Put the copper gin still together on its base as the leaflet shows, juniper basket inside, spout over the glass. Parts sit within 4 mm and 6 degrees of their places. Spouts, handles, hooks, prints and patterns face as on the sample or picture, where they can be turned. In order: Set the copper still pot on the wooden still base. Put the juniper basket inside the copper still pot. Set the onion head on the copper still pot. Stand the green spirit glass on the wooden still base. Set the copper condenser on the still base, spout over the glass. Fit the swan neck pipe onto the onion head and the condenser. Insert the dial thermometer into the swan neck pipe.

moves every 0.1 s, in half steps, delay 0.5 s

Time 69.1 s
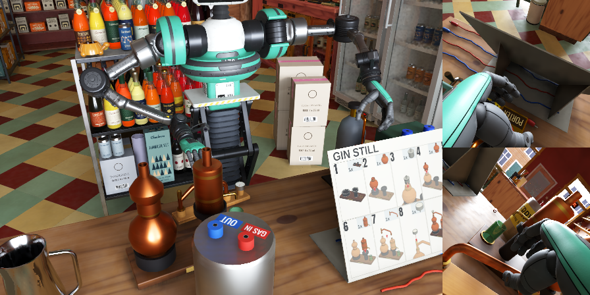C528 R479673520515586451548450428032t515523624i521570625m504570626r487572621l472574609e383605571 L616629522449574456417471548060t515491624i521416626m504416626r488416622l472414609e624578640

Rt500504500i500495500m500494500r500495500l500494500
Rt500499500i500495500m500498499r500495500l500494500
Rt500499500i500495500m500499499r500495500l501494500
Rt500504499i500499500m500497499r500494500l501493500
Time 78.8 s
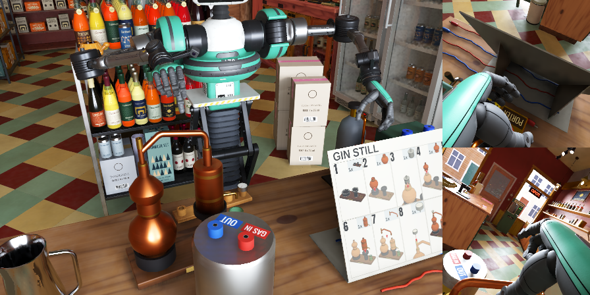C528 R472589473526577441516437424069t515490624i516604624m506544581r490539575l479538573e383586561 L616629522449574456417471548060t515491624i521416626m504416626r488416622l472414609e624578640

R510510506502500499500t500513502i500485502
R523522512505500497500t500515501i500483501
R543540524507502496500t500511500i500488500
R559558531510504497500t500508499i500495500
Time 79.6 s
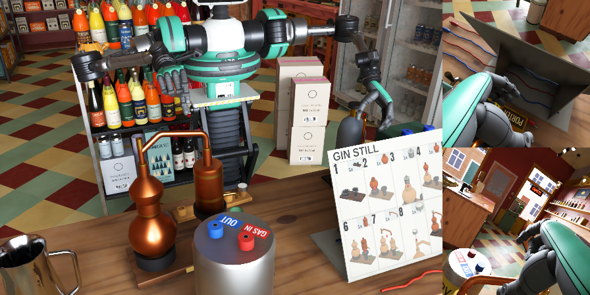C528 R475592475526578443515438423049t515502625i515589625m506543574r490540566l478539560e384587560 L616629522449574456417471548060t515491624i521416626m504416626r488416622l472414609e624578640

R552586540519504494500t500501500i500499500m500501500r500499500
R546588541521506493500t500502500i500497500r500499500
R538592543520506491500i500501500m500500501r500500501
R531594542522504490500t500501500l501500500e518538508
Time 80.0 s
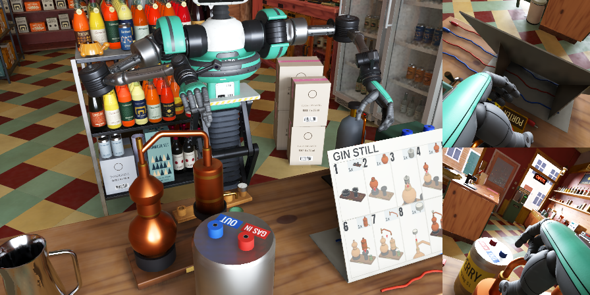C528 R489608483528582450510446417039t515509624i515582625m506543574r490540566l478539560e392597553 L616629522449574456417471548060t515491624i521416626m504416626r488416622l472414609e624578640

R523594545522504490500e511532515
R517592548523504487500e507532521
R512592550522504486500e500530528
R507594553522504486500e494528531
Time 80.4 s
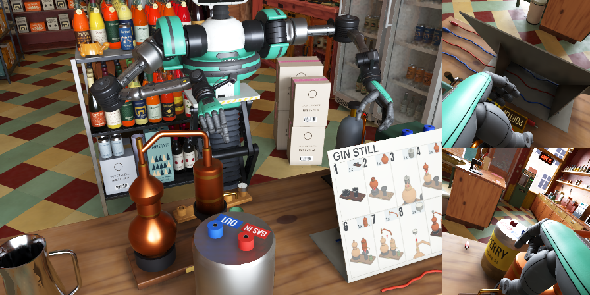C528 R500627492530587461505458410036t515511624i515580625m506544574r490540566l478539559e401609550 L616629522449574456417471548060t515491624i521416626m504416626r488416622l472414609e624578640

R504592557520502487500e491526533
R502590561517502486500e490524535
R501588564517502486500
R500584566516502484500
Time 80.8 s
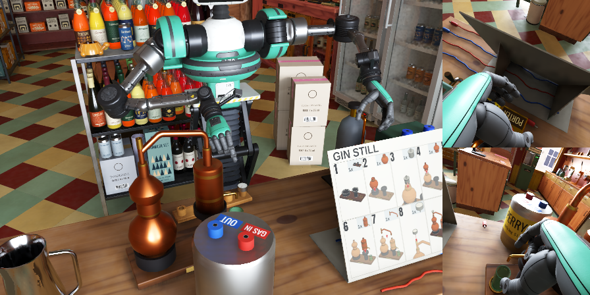C528 R505647502537589474499473404036t515512624i515581625m506543575r490540567l479539559e404617553 L616629522449574456417471548060t515491624i521416626m504416626r488416622l472414609e624578640

R503580567513502486500
R504572564512500489500
R505552550509500492500
R504532532506502494500e501508513
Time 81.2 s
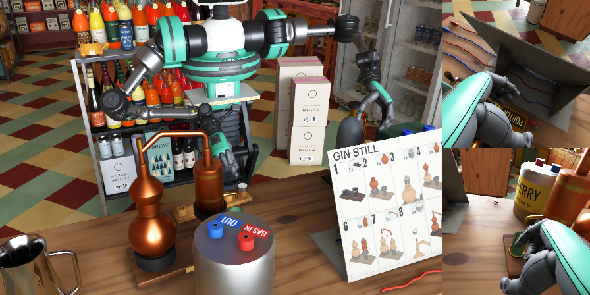C528 R507667515546588486494487401036t515512624i515581625m506543575r490540567l479539559e402623560 L616629522449574456417471548060t515491624i521416626m504416626r488416622l472414609e624578640

R503514514504500495500
R500506504
L500500500
hold
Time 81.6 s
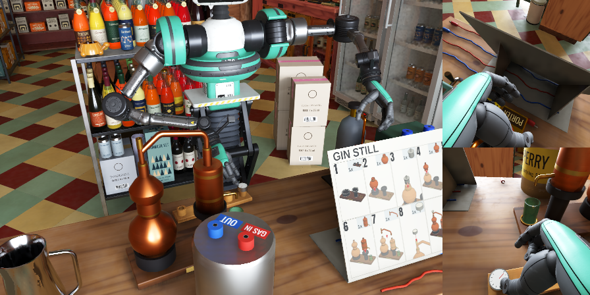C528 R507684529554584494493498400036t515512624i515581625m506543575r490540567l479539559e400628569 L616629522449574456417471548060t515491624i521416626m504416626r488416622l472414609e624578640

hold
R503506498
R508514498t500503500i500497500
R513526499500502500500t500505500i500495500
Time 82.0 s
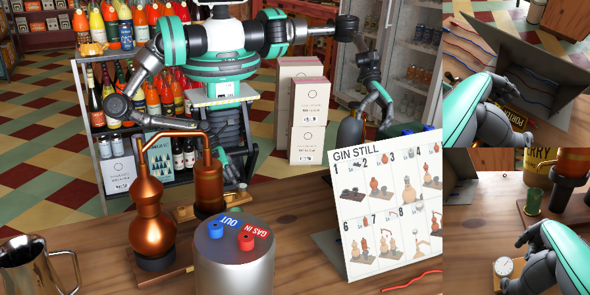C528 R508687532556583496493500400036t515512624i515581625m506543575r490540567l479539559e401629571 L616629522449574456417471548060t515491624i521416626m504416626r488416622l472414609e624578640

R516534500
R516530500t500504500i500495500
R511520499t500504500i500495500
R504510500t500504500i500495500
Rt500504500i500495500
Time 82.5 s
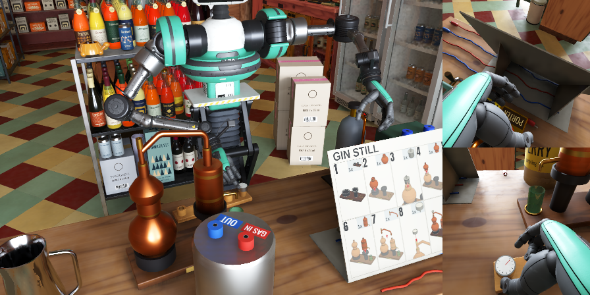C528 R509689532556583496492500400034t515513624i515580625m506543575r490540567l479539559e402630571 L616629522449574456417471548060t515491624i521416626m504416626r488416622l472414609e624578640

Rt500504500i500495500
Rt500504500i500495500
Rt500502500i500498500r500500499
Rt500507498i500493498m500500498r500500498l500500499
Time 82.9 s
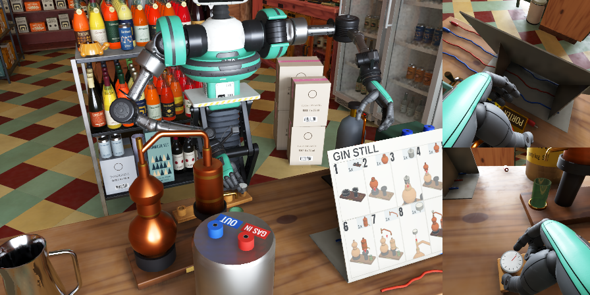C528 R512695532556583495492500400025t515518624i515574625m506543575r490540567l479539559e406634572 L616629522449574456417471548060t515491624i521416626m504416626r488416622l472414609e624578640

Rt501513497i501487496m500500497r500500497l500500497
Rt501514497i502486496m500500497r500500497
Rt501515497i502486497m500500497r500500497l501500497
R500498500m500500497r500500497
R500492500m500500497r500500497l501501498
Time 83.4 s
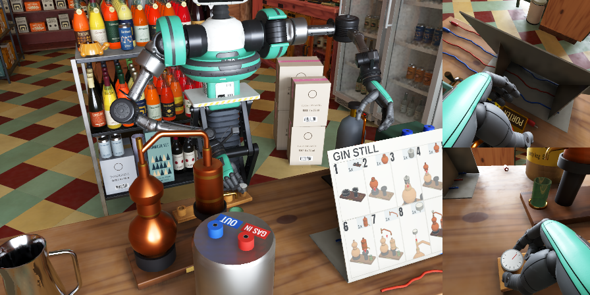C528 R512695532556583495492500400021t515521625i515570626m506543575r490540566l479539559e406634572 L616629522449574456417471548060t515491624i521416626m504416626r488416622l472414609e624578640

R500482500m500500497r500500497l500500498
R499472498
R499468498m500500497r500501497l500500498
R500472500
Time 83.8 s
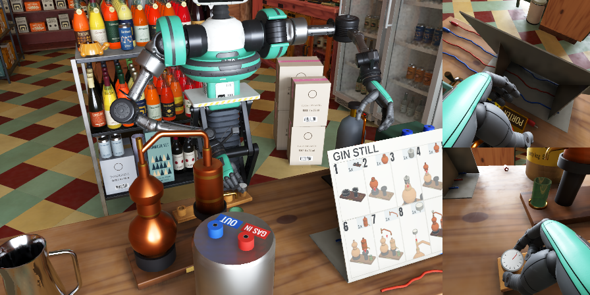C528 R512695532556583495492500400019t515522624i516569625m506543571r490540563l479539556e406634572 L616629522449574456417471548060t515491624i521416626m504416626r488416622l472414609e624578640

R501478502m500500497e497494490
R500488500m500501498r499501499l500501499e500496491
Re501498497
hold
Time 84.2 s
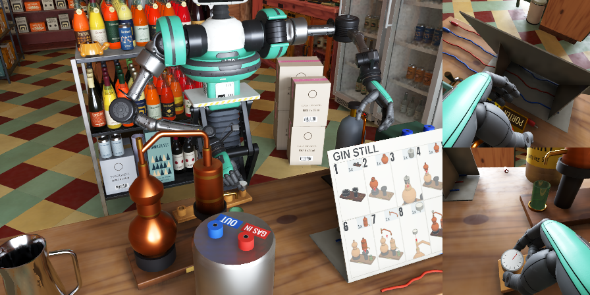C528 R512691532556583495492500400019t515522624i515569625m506543567r490540560l479539554e405633572 L616629522449574456417471548060t515491624i521416626m504416626r488416622l472414609e624578640

Rm500501499r500501499l500501499
R500498500
R498488497
R494474490
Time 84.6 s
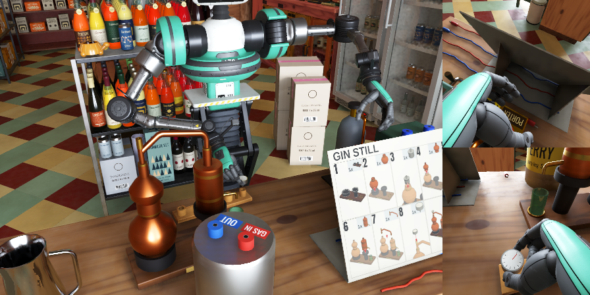C528 R512687532556583495492500400020t515522624i515569625m506544564r490541557l479540552e404632570 L616629522449574456417471548060t515491624i521416626m504416626r488416622l472414609e624578640

R481452474
R467436457
R455428445
R451426441
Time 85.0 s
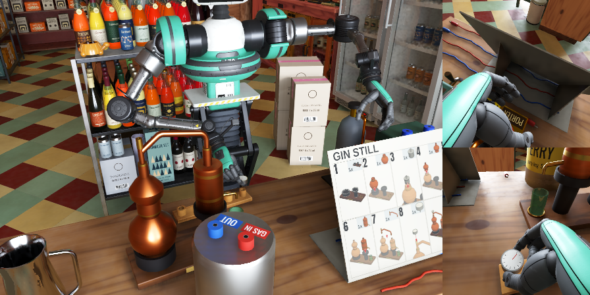C528 R512687532556583496492500400020t515522624i515569625m506545563r490542556l478541551e404632570 L616629522449574456417471548060t515491624i521416626m504416626r488416622l472414609e624578640

R448424440498500501500e458428478
R447424442e458422482
R445424446
R443422447
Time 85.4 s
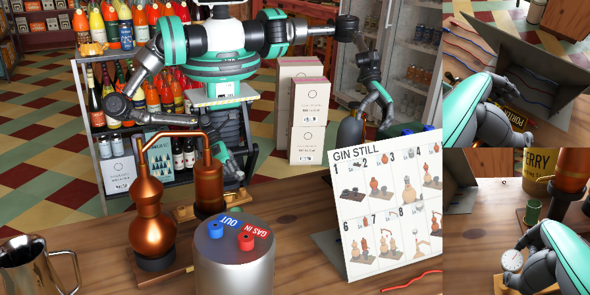C528 R508677526556583495492500400020t515522624i515569625m506545563r490542556l478541551e400626567 L616629522449574456417471548060t515491624i521416626m504416626r488416622l472414609e624578640

R442422450
R441420453
R442420457
R441418460
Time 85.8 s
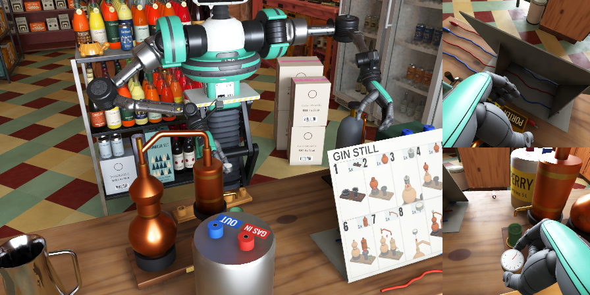C528 R497661514555583495492499400020t515522624i515569625m506545563r490542556l478541551e391611563 L616629522449574456417471548060t515491624i521416626m504416626r488416622l472414609e624578640

R441418460
R441418460
R442418462
R441418460
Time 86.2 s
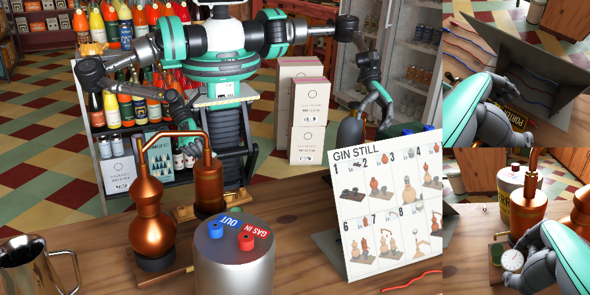C528 R483642502556583495492499400020t515522624i515569625m506545563r490542556l478541551e381590566 L616629522449574456417471548060t515491624i521416626m504416626r488416622l472414609e624578640

R442420457501502502500
R443422452
R447426442
R449432434
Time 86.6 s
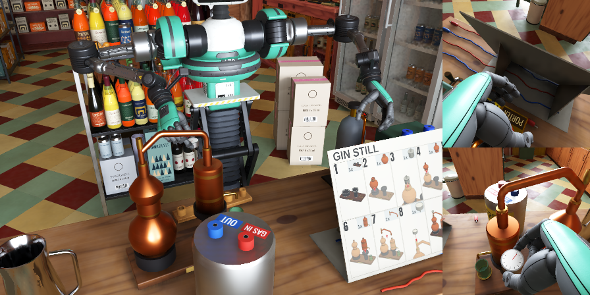C528 R472627494555583495492499400020t515522624i515569625m506545563r490542556l478541551e378580571 L616629522449574456417471548060t515491624i521416626m504416626r488416622l472414609e624578640

R455440424
R459450415
R464462410
R472474413e550536429
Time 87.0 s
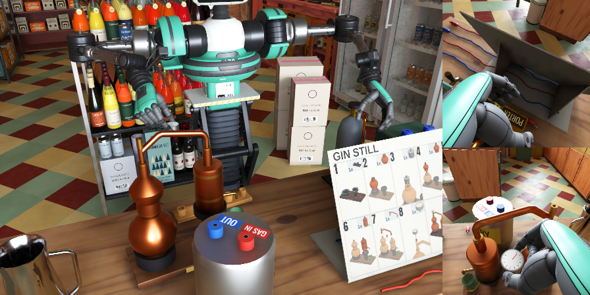C528 R460609485555583495491499400020t515522624i515569625m506545563r490542556l478541551e377574574 L616629522449574456417471548060t515491624i521416626m504416626r488416622l472414609e624578640

R482486432
R492494457
R495500480
hold
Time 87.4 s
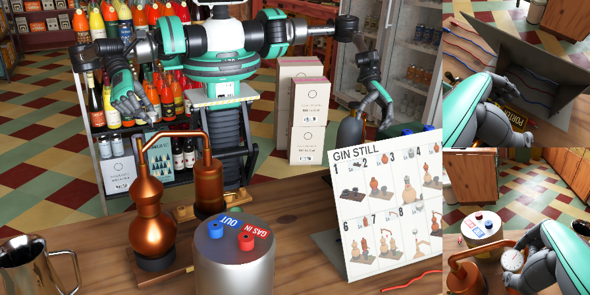C528 R449595466555583495492500400020t515522624i515569625m506545563r490542556l478541551e384586560 L616629522449574456417471548060t515491624i521416626m504416626r488416622l472414609e624578640

hold
hold
R502506499
R501514497502502499500
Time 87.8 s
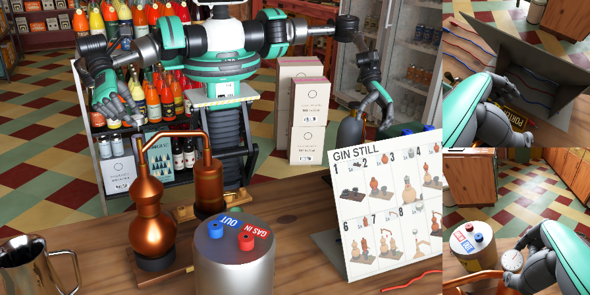C528 R445592454556583496492500400020t515522624i515569625m506545563r490542556l478541551e390589552 L616629522449574456417471548060t515491624i521416626m504416626r488416622l472414609e624578640

R501520497
R499522498
R500522500501500502500
R499522503
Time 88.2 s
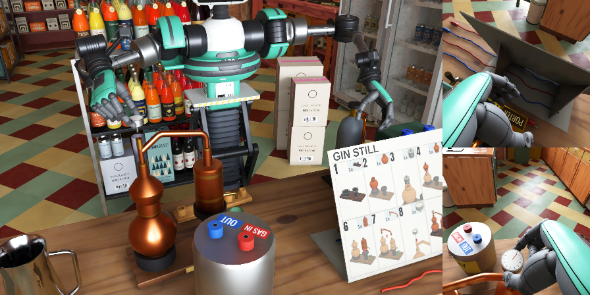C528 R445592453555583495491499400020t515522624i515569625m506545563r490542556l478541551e391589552 L616629522449574456417471548060t515491624i521416626m504416626r488416622l472414609e624578640

R501520502500500500500t502514497r500501499
R500520500
R500514500
R500510500
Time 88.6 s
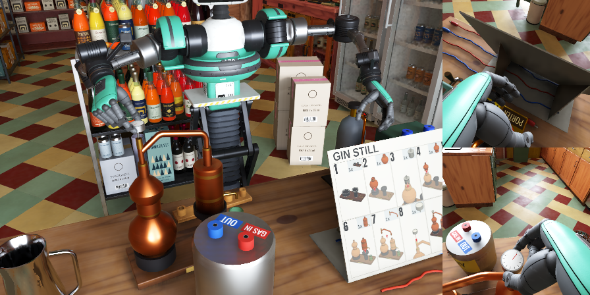C528 R445596453556583495491500400020t515522624i515569625m506545563r490542556l478541551e390590552 L616629522449574456417471548060t515491624i521416626m504416626r488416622l472414609e624578640

hold
hold
R500500500t501511498i501490497
R499498498t500504499i500496499
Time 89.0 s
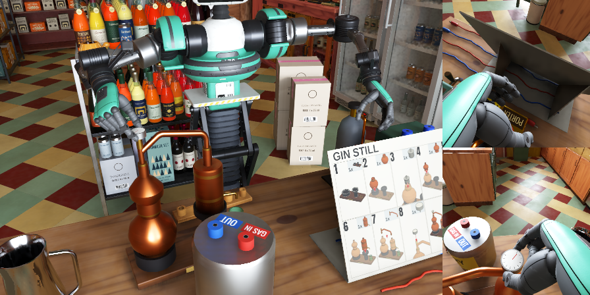C528 R445601453555583495491501400020t515522624i515569625m506545563r490543556l478541551e390591553 L616629522449574456417471548060t515491624i521416626m504416626r488416622l472414609e624578640

Rt500499500i500501500
R500498500t500499500i500501500
Rt500498500i500502500
Rt500498500i500502500
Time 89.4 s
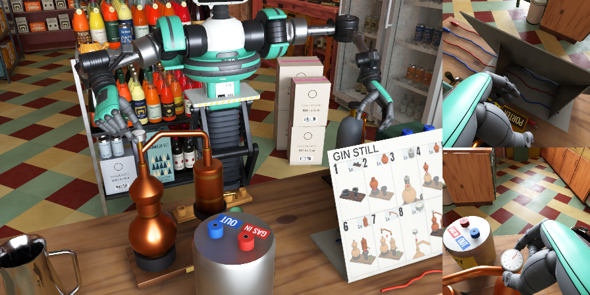C528 R445602453555583495490501400020t516522624i515569625m506545563r490543556l478541551e389591554 L616629522449574456417471548060t515491624i521416626m504416626r488416622l472414609e624578640

Rt500494500i500507500m500499502r500499501l500499501
Ri500507500m500499505r500499502
Rt500497500m500500506r500500505l500499504
R498498501m500500506r500499504
R494490501m500500506r500499507l501499506
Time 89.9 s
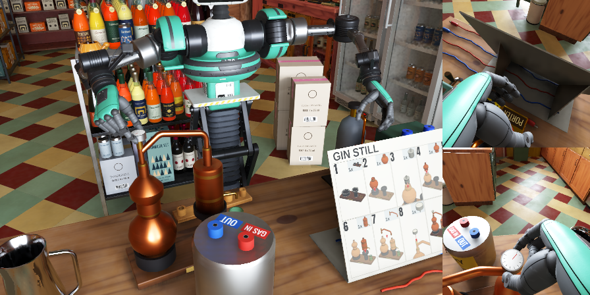C528 R445601453555583495491501400024t515520624i515571625m506545563r490543556l478541551e390591553 L616629522449574456417471548060t515491624i521416626m504416626r488416622l472414609e624578640

R489478501m500499505
R483458498501504497500r500499504l501499504
R477438497500508496500t500497500i500503500r500500502
R474422494498516492500t500492500i500508500r500500501
